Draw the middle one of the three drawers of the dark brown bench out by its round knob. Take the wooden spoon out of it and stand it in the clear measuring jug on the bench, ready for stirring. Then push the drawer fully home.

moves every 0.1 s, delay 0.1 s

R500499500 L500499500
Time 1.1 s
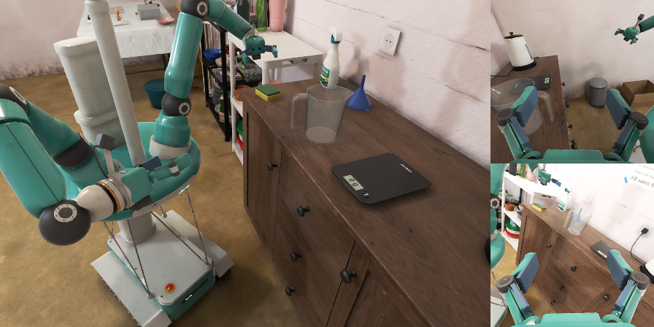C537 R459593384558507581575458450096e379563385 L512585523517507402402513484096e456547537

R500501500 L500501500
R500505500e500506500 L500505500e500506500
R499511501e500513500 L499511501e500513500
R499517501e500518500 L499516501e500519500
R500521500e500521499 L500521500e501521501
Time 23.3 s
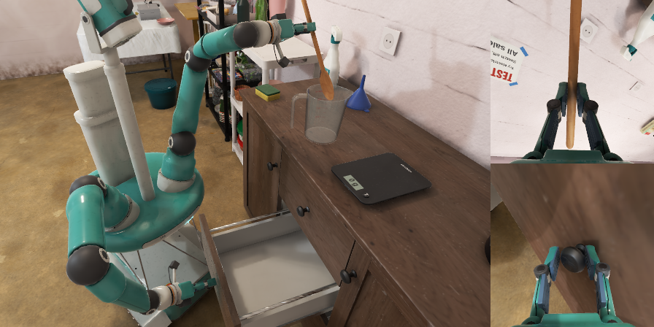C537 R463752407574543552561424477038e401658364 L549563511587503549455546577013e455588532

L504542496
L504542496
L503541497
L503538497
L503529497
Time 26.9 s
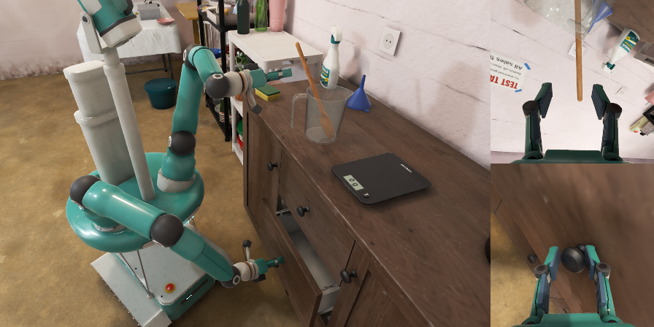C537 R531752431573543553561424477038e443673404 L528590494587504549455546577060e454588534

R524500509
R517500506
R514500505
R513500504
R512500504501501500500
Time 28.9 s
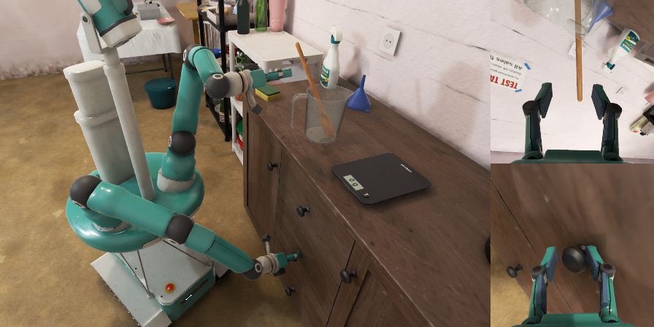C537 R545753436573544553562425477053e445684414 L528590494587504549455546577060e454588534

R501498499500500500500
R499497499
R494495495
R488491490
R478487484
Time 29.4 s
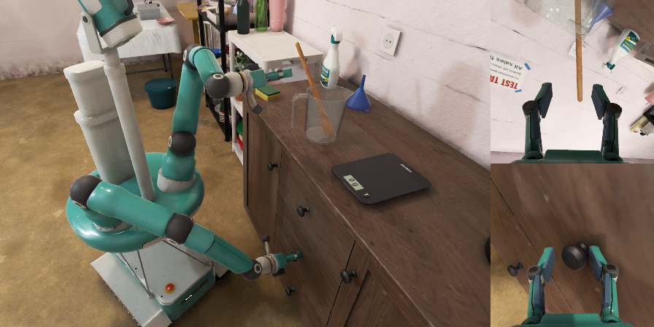C537 R542751434573544553562425477053e445680411 L528590494587504549455546577060e454588534

R471484481
R468484479
R469485481
R476488485
R484491490
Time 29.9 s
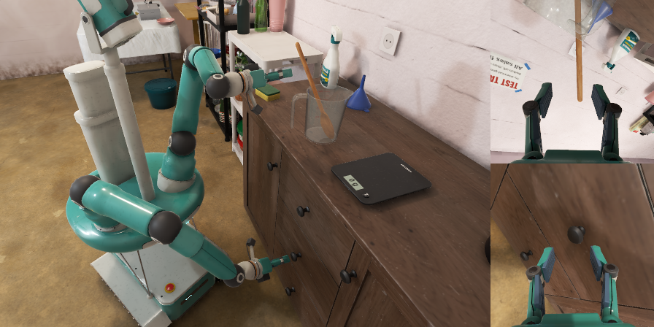C537 R527743424573544552562425476053e439662397 L528590494587504549455546577060e454588534

R491495496
hold
hold
hold
hold
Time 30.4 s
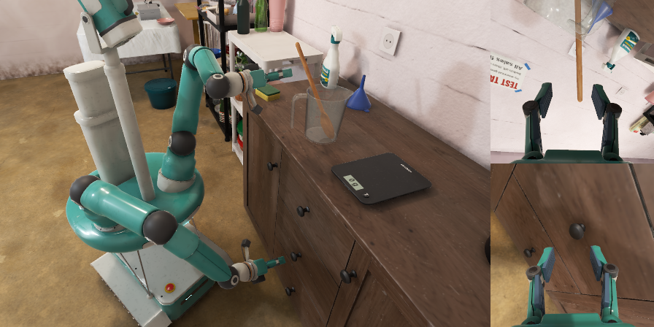C537 R525743423573544553562425477053e438661396 L528590494587504549455546577060e454588534

R500499500
hold
hold
hold
hold
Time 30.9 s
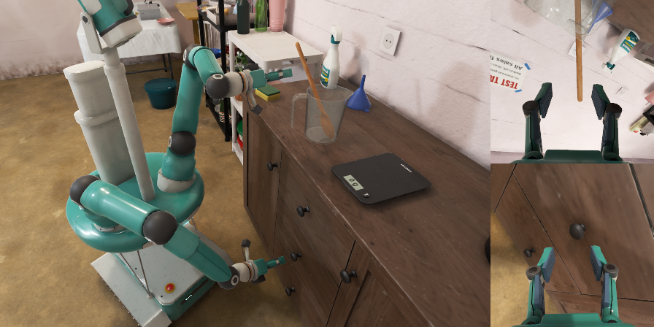C537 R525743423573544553562425477053e438661396 L528590494587504549455546577060e454588534

done
